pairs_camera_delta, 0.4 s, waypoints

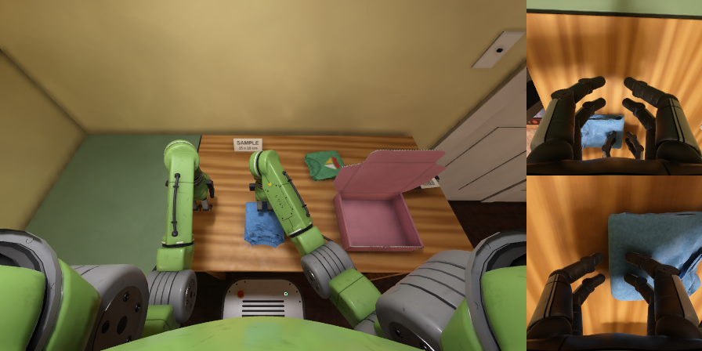R 5 104 782, 0 54 84, 0 84 -54, 29, tips 19 -23 147, 18 23 147, -18 23 147, -18 -23 147. L -206 90 709, 0 54 84, 0 -84 54, 25, tips 18 21 146, 18 -21 147, -18 -21 146, -18 21 147. Base. Head 0 57. Camera 751, 0 -54 -84

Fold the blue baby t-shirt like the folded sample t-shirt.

R: position x=+0 y=+11 z=+16 rotation rx=+0.1 ry=-0.1 rz=+0.1 grip=+1 thumb thumb_x=+0 thumb_y=+0 thumb_z=+0 index index_x=+0 index_y=+0 index_z=+0 middle middle_x=+0 middle_y=+0 middle_z=+0 ring ring_x=+0 ring_y=+0 ring_z=+0 | L: grip=+1 thumb thumb_x=+0 thumb_y=+1 thumb_z=+1 index index_x=+0 index_y=+0 index_z=+0 middle middle_x=+0 middle_y=+0 middle_z=+1 ring ring_x=+0 ring_y=+0 ring_z=+0 | head pan=+0.1 tilt=+0.0
